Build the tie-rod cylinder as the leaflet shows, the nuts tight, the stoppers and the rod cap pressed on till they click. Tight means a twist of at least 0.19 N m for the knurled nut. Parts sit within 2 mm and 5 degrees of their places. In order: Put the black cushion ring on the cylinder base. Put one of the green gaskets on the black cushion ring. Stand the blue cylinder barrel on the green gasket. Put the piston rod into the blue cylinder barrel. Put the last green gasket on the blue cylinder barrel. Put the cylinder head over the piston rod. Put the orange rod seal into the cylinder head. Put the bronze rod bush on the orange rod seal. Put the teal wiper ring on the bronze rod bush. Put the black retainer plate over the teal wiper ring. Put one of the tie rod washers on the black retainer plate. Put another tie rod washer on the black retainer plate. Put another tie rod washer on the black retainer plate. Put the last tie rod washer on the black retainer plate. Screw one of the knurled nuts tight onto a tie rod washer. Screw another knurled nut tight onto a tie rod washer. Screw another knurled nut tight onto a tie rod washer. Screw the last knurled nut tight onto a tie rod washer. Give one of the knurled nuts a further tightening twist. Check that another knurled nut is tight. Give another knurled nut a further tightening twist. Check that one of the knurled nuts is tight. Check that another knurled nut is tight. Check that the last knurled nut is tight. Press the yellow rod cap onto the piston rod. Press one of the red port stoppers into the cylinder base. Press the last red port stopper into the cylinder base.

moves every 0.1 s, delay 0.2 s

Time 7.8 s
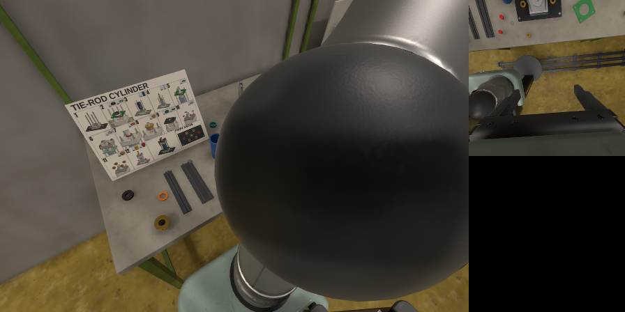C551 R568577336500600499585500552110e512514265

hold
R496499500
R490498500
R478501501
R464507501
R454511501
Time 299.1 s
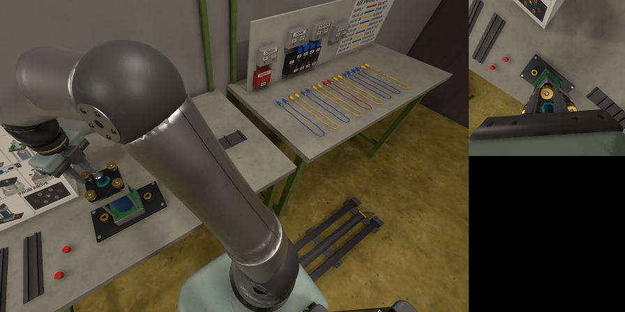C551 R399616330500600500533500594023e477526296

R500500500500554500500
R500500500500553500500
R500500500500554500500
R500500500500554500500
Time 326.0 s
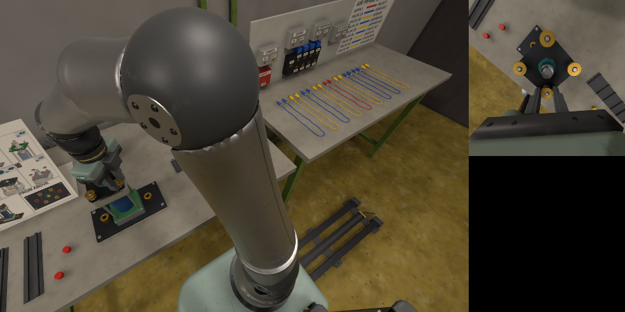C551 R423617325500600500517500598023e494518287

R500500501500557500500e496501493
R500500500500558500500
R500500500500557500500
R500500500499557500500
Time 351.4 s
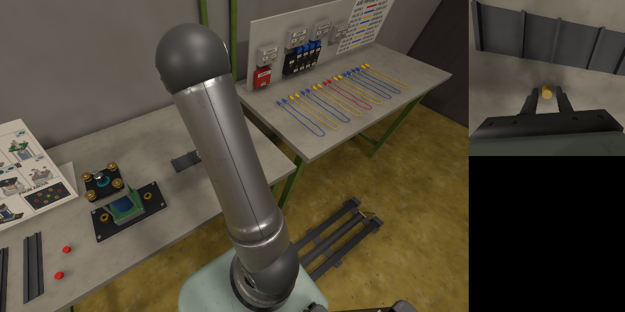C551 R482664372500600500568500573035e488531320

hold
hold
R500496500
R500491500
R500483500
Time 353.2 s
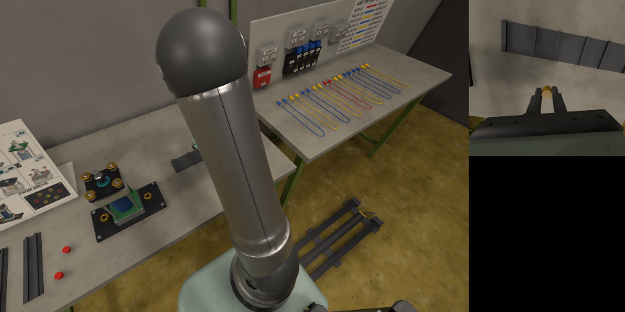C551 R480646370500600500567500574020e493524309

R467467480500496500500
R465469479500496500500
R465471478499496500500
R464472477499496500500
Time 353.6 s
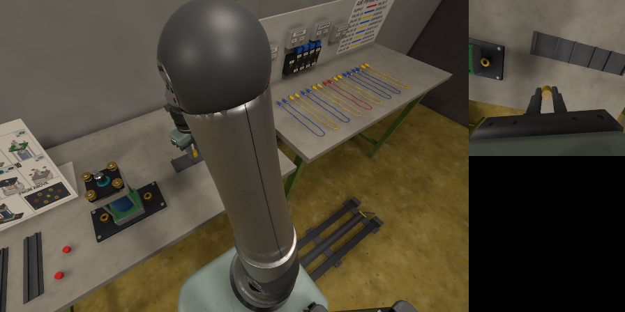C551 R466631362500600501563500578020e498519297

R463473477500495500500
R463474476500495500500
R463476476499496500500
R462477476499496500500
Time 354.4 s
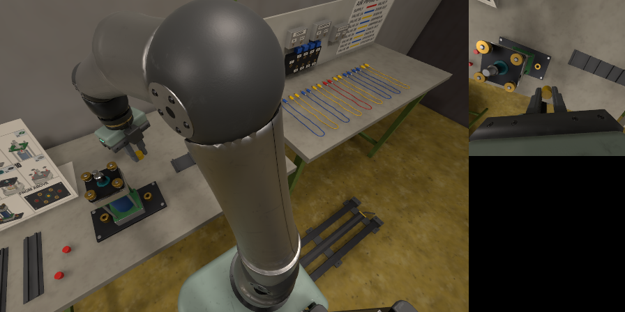C551 R433608341500600500553500585020e499517287

R462489476500496501500
R466493478500497500500
R477501486
R488507493
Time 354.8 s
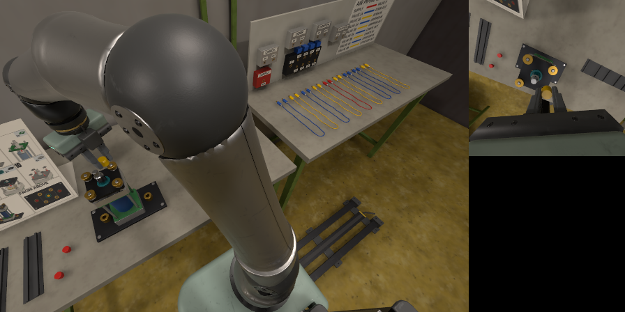C551 R416602331500600501547499588020e492518286

R496505498
hold
R500500500
hold
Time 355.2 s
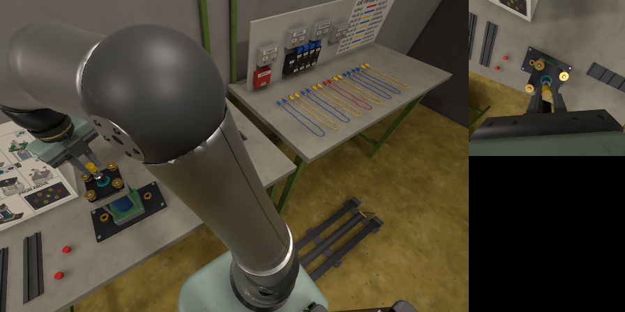C551 R411603328500600500547500588020e488520286

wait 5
R500502500
R500504500
R499506500
R500507500
R500509500
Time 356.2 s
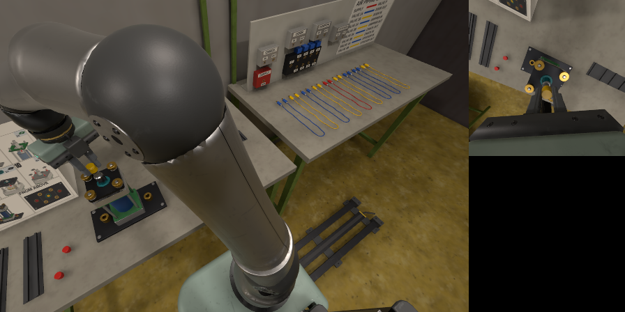C551 R411604328500600500547500588020e487520286

R500510500
R500508500
R500506500
R500505500
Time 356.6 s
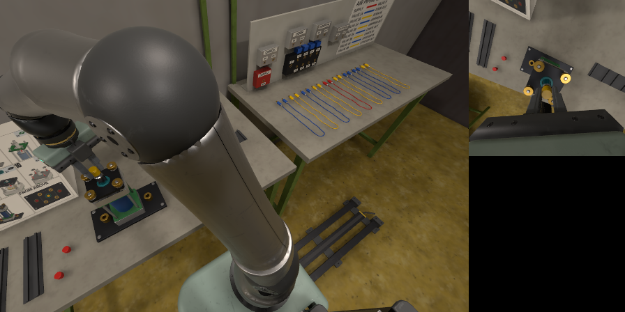C551 R411608328500600500547500588020e486520286

R500506500
R500507500
R500508500
hold
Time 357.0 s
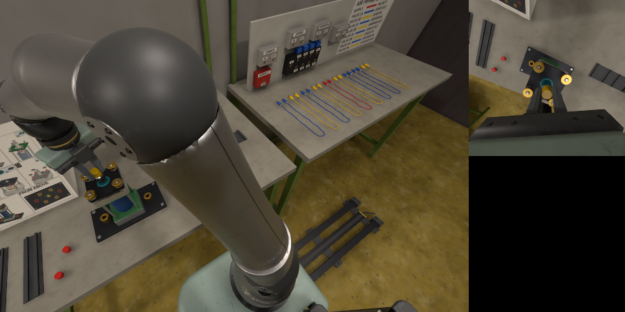C551 R411609328500600500547500588020e486520286

hold
R500506500
R500503500
R500501500
R500499500
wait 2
R500500500
R500501500500500500514
R500501500500500500508
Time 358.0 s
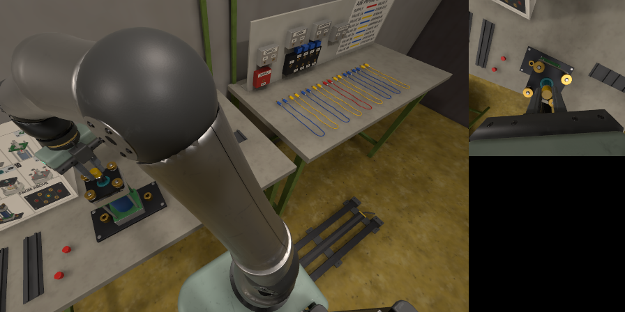C551 R411609328500600500547500588020e486520286

hold
hold
hold
hold
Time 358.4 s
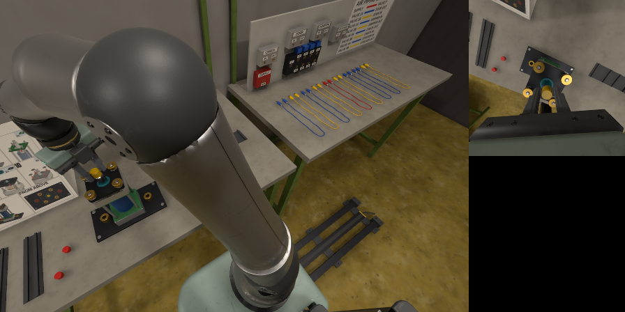C551 R411609328500600500547500588028e486520286

hold
R500494500
R500486500
R500474500
R498468498500499500500
R492477492500497501500
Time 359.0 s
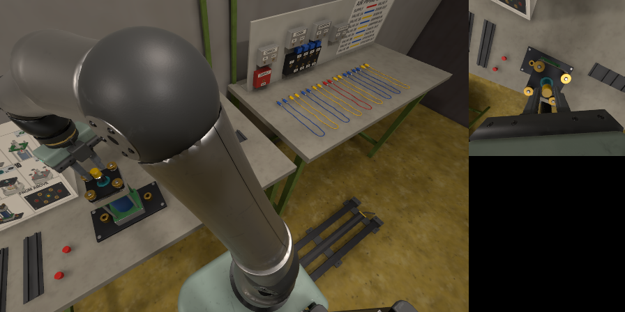C551 R411606328500600500547500588028e487520286

R485492484501494502500
R478510478502490504500
R473525474502486506505
R472534473502484507500
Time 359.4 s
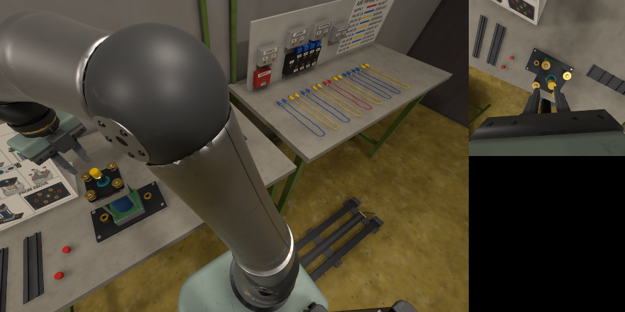C551 R408597324498600501543500590028e488519285

R472538473502483508500
R474539475502483508500
R475540476501483508500
R475541477500483508500
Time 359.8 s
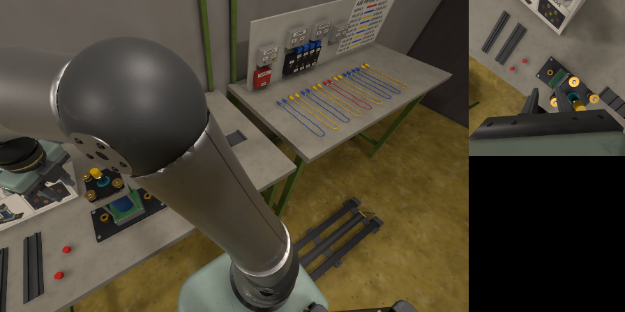C551 R395610313488599503520500598033e483521284

R475542478500483508500
R476543479500483508500
R477543480499483508500e474516509
R479541484498486507500
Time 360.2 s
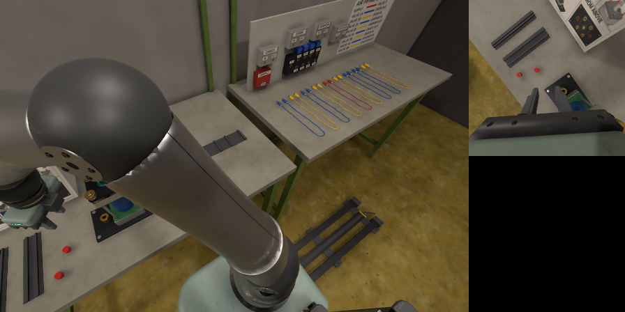C551 R384628303477597499495500600033e474526285

R482538488499489506500
R488528492499493504500
R493518496
R497508499
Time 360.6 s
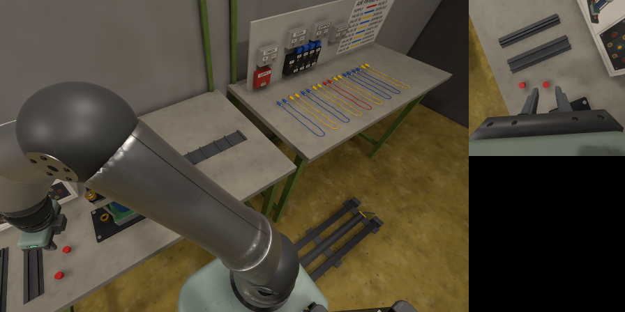C551 R375647295468594491473500596033e463533290

hold
R500500500
hold
hold
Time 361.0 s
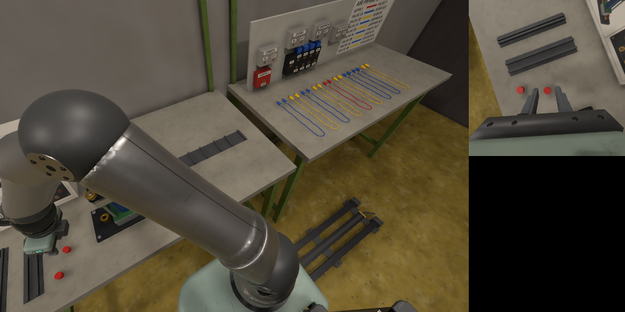C551 R373651294467594490471500596033e460536292

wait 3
R501506500
R501512500
R501518500
R500520500
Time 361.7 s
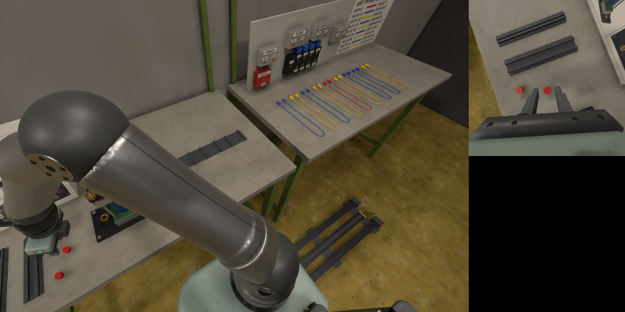C551 R373653294467594490471500596033e460537292

R500516499
R500510499
R500505500
R500504501
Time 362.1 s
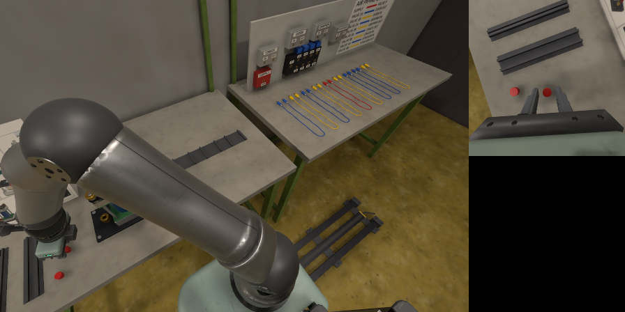C551 R374660294467594490471500596033e456540293

hold
hold
R500500500500500500467
hold
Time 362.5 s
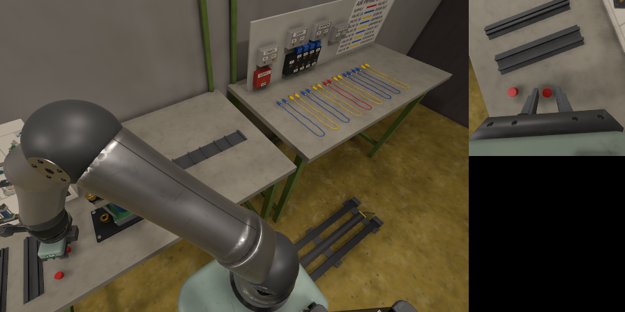C551 R374662294467594490471500596033e455541294

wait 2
R500499500
R500496500
R500491500
R500483500
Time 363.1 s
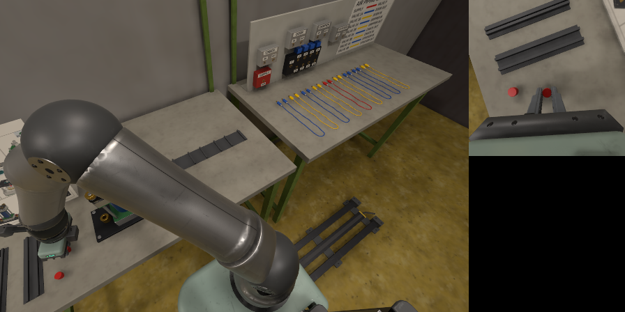C551 R374662294467594490471500596017e455541294

R500478499
R500480499
R500486500
R500493500
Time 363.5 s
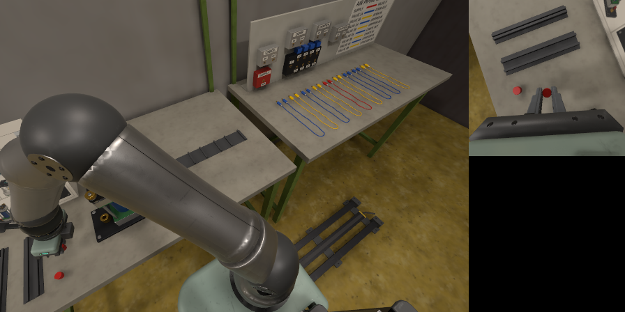C551 R374655294467594490471500596017e459538293

R500498500
hold
hold
R505495499
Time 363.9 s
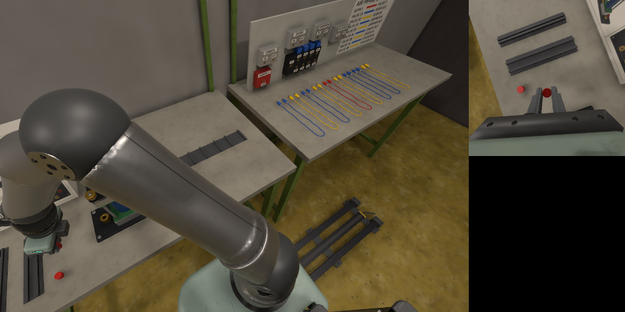C551 R374651294467594490471500596017e461536292

R511490497500499500500
R523485494
R535483490500498500500
R544481488500497500500
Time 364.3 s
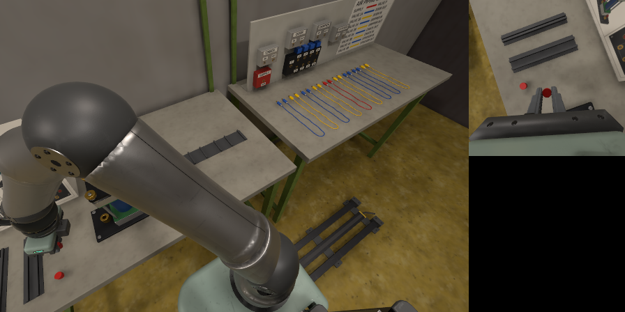C551 R377648293467594490470500595017e463534291

R549481488500497499500
R551483491500496499500
R551484494500496499500
R551485499500496499500
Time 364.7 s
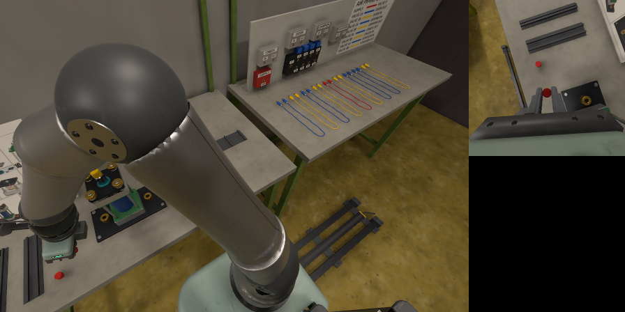C551 R397640288467594489466500594017e479524288

R552485503500496499500
R550486512500496499500
R547488521500496499500
R539491532499496500500
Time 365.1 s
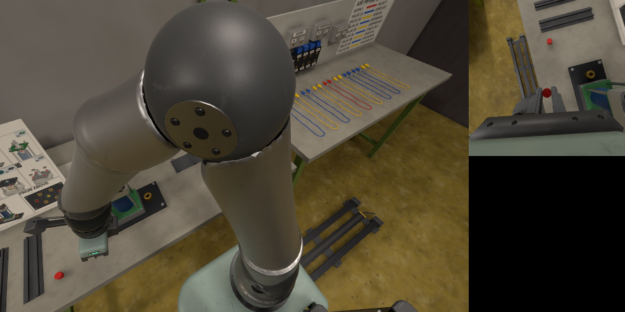C551 R419633288468594487461499592017e500516283

R531495541499496500500
R520500548500496499500
R510505552501496499500
R500510553501496500500
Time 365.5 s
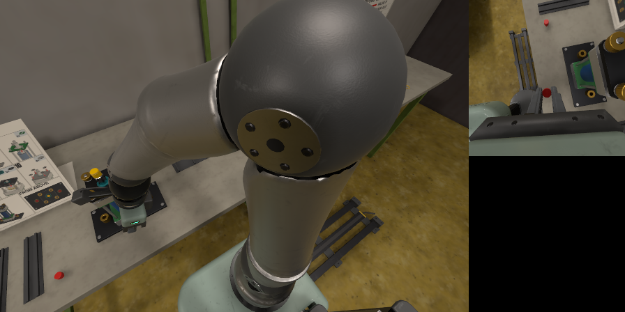C551 R435630303469594484455500589017e512514279

R493515551500497500500
R486521547500497500500
R482527541501497500500e465517538
R481532530501497500500
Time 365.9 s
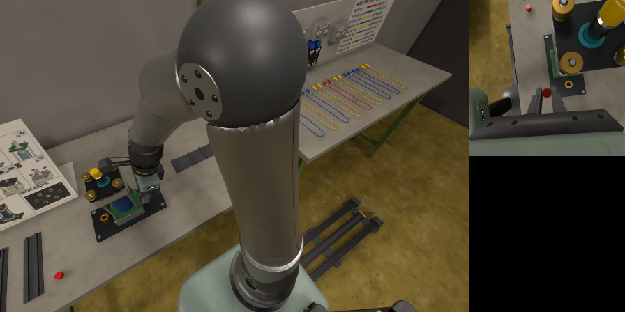C551 R434635325470594482450500587017e503516291

R481534519
R487528510
R492518502
R497508499
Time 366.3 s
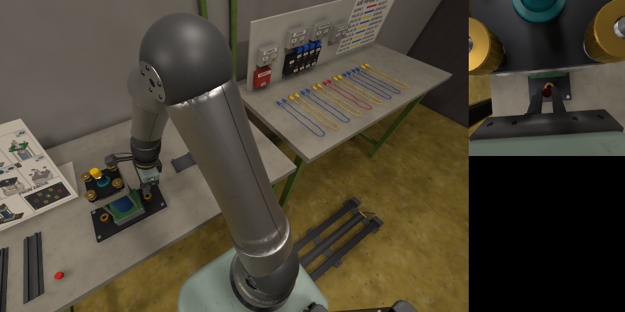C551 R427649337471594482447500585017e489524307

R499503499500499500500
hold
R500499500
hold
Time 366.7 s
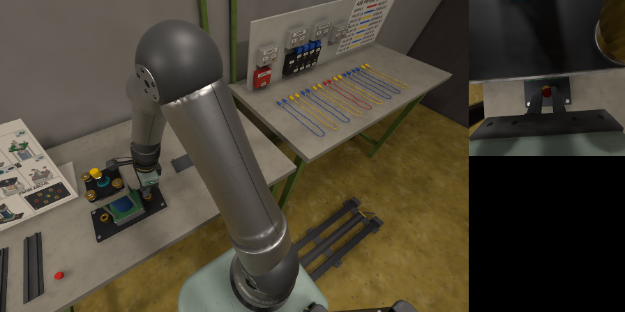C551 R425652337471594482446500584017e486527310

hold
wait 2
R500502500
R500504499
R500506499
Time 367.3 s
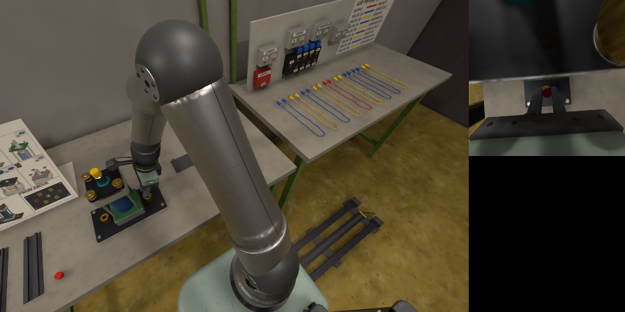C551 R425652337471594482446500584017e486527310

R500507500
R500508500
R500507500
R500506500
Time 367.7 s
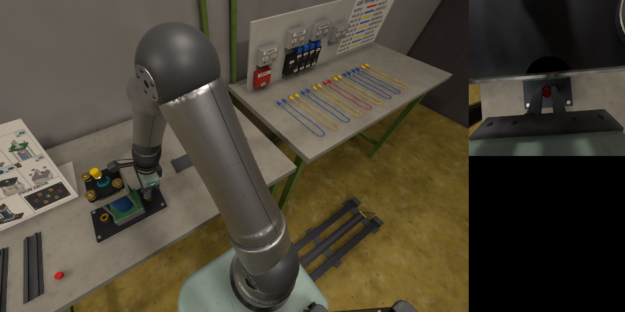C551 R425655337471594481446500584017e485528312

R500505500
R500506500
R500507500
hold
hold
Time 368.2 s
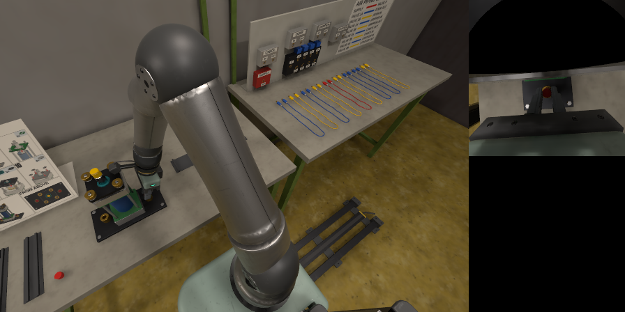C551 R425656337471594481446500584017e485529313

R500506500
R500504500
R500502500
R500500500
hold
R500499500
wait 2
R500500500
R500501500500500500514
R500501500500500500509
hold
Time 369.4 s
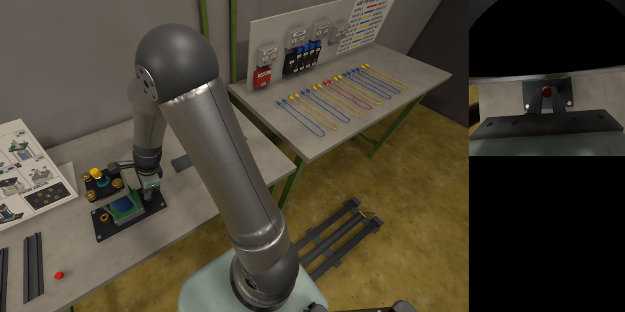C551 R425656337471594482446500584017e485529313

hold
hold
hold
R502493502
R505485502
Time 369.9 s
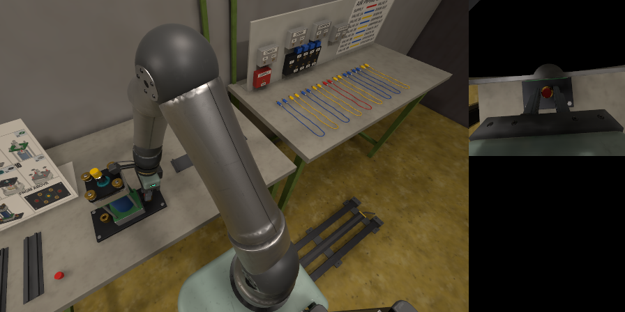C551 R425656337471594482446500584026e485529313

R512473498
R518464491
R522463479
R522467467
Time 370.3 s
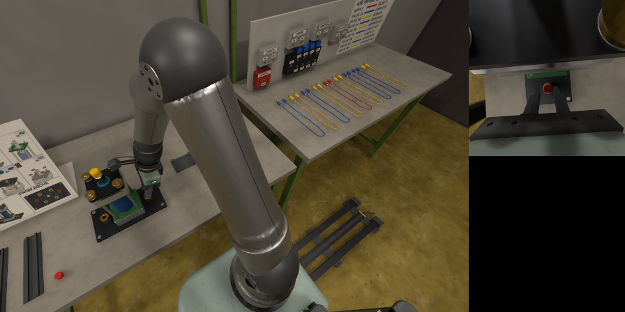C551 R428650337471594482446500584026e489525309

R520474458501499498500
R517480452503498494507
R512486449507497488500
R507491448511495483500
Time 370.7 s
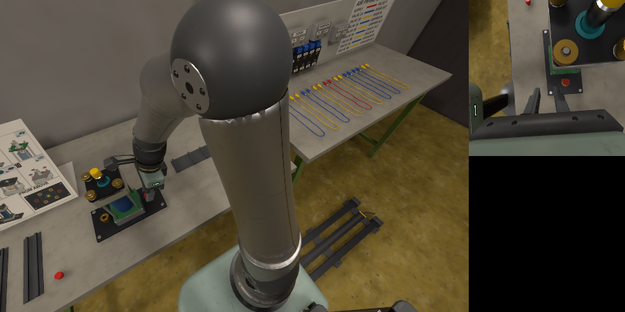C551 R437635324472594483446499584026e503516291

R499495449513495481500
R491498451513495481500
R481501455514495481500
R473504460515495482500
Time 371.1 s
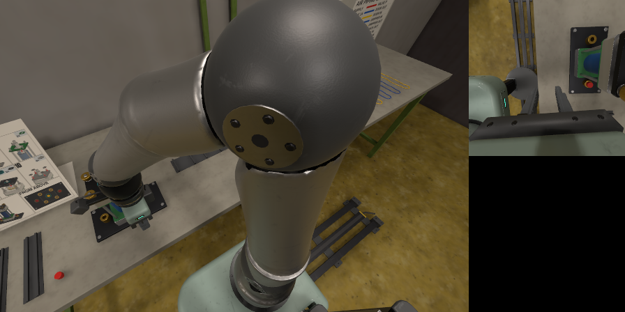C551 R440630301495600496441500581033e509514279

R465508467515495482500e432520503
R461509473515495482500
R456510480516495483500
R453511486516495484500
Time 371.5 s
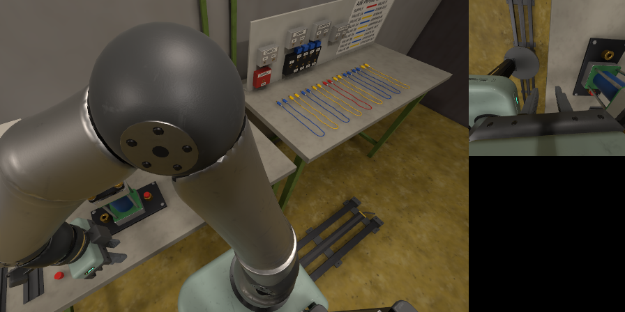C551 R429632284522596519435500576033e487520281

R452513491516495484500
R451514495515495485500
R449516498510497490500
R449518502504498496500
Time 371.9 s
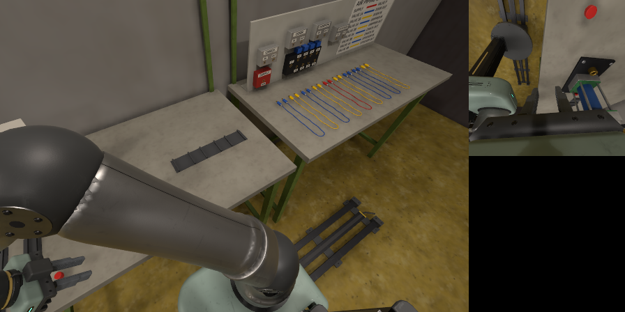C551 R409636277542580543429500570033e455539276

R453520505501499499500
R459521505
R472520505
R485515504
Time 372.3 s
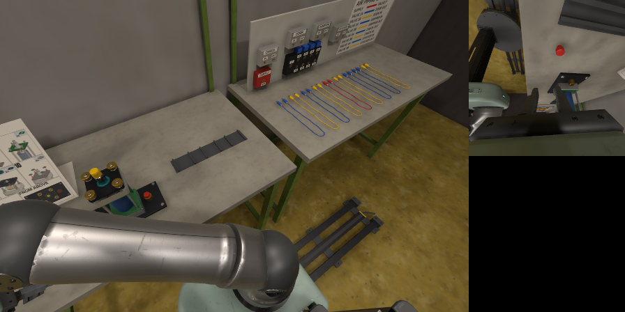C551 R387644277548570552427500568033e436562270

R494508503
hold
hold
hold
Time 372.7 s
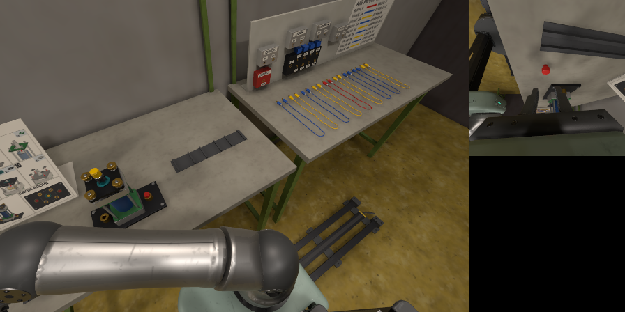C551 R379650278548570552427500568033e431574269

hold
hold
hold
R500506500
R500512500
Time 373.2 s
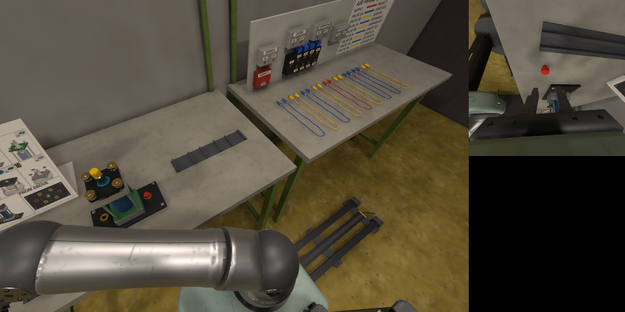C551 R379650278548571552427500568033e431573269

R500518500
R501520500
R500517500
R500510500
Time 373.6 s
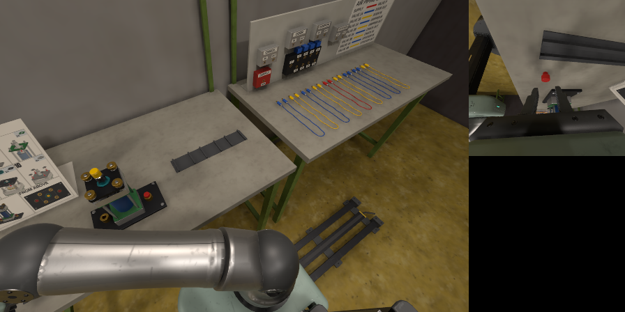C551 R379656278548571552427500568033e430576269

R500505500
R500503500
R500502500
hold
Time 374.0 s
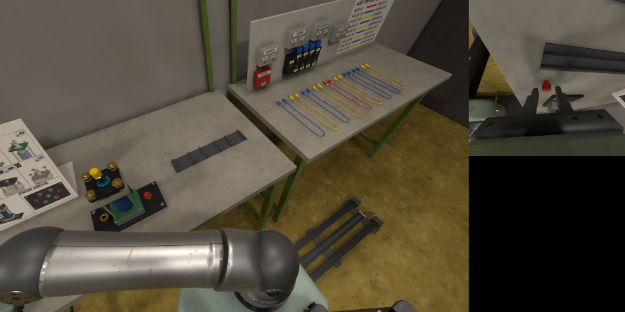C551 R379660278548571552427500568033e429579269

hold
R500500500500500500467
hold
hold
hold
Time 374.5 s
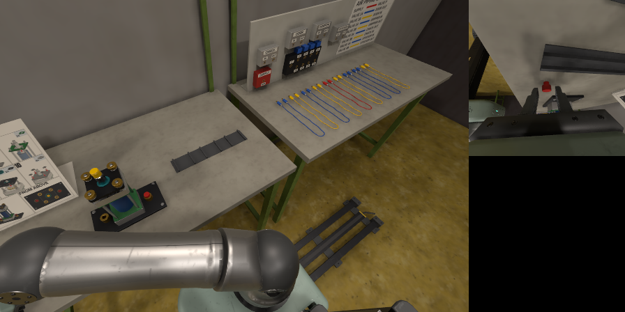C551 R379661278548571552427500568020e429579269

R500499500
R500496500
R500491500
R500484500
R500478500
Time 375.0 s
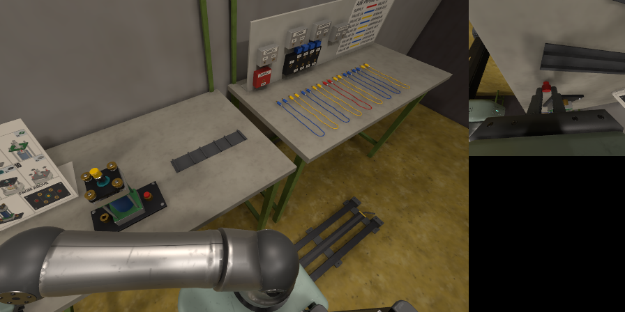C551 R379660278548571552427500568017e429578269

R500480500
R500486500
R500493500
hold
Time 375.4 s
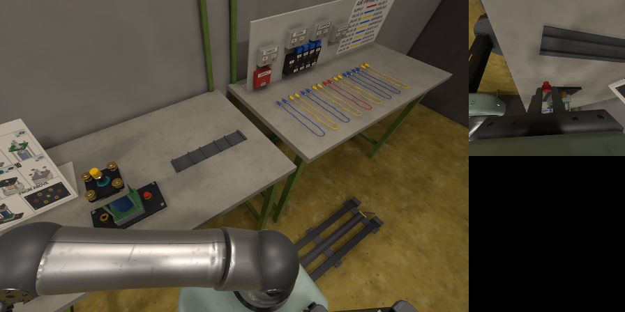C551 R379652278548571552427500568017e431574269

R500500500
hold
R500499501
R501495504
R503490509500502500500
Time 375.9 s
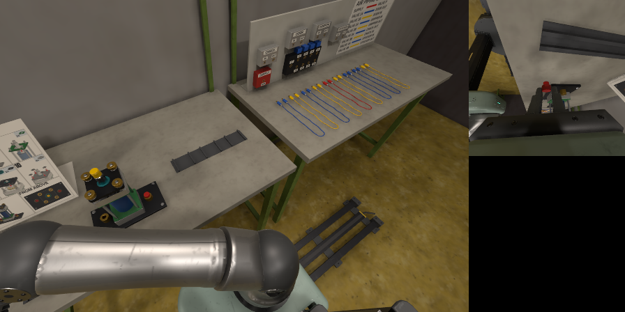C551 R379650278548571552427500568017e431573269

R507488521500507500500
R510489534500513500500
R514493544500516500500
R516497547500517500500
